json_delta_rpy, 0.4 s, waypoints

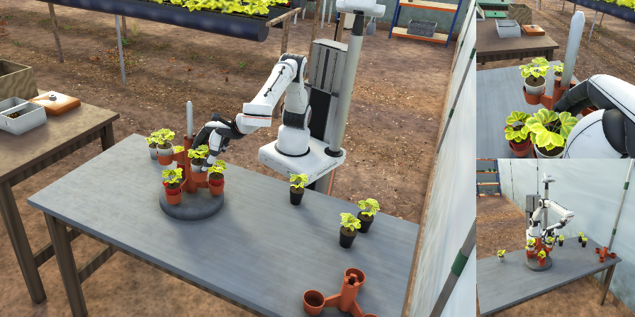R 696 84 237, 41 -19 -89, -40 -91 1, 60, tips 21 26 177, 34 108 178, 9 107 178, -14 58 90, -31 57 81. Base. Camera 1424 971 967, -61 -59 -53, -72 70 4

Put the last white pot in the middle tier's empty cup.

{"arm": {"position": {"x": -8.4, "y": 3.7, "z": 5.4}, "grip": 0.45, "thumb": {"thumb_x": 0.2, "thumb_y": -0.3, "thumb_z": 0.0}, "index": {"index_x": 0.0, "index_y": 0.1, "index_z": 0.0}, "middle": {"middle_x": 0.0, "middle_y": 1.0, "middle_z": 0.0}, "ring": {"ring_x": 0.0, "ring_y": -1.3, "ring_z": 3.6}, "little": {"little_x": 0.8, "little_y": -0.2, "little_z": 2.4}}, "base": {"forward": 0.1, "left": -0.2, "turn_left": 0.0}}
